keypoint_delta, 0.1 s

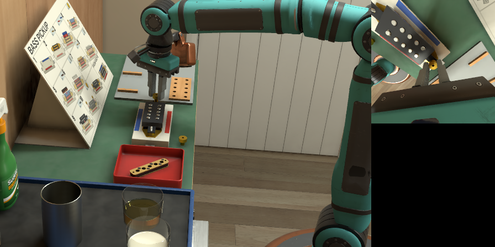R -29 794 1529, 0 100 0, -82 0 58, 20. Camera 858, 3 50 86, 100 -7 0

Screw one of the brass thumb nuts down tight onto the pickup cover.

R500500501477500494525500505
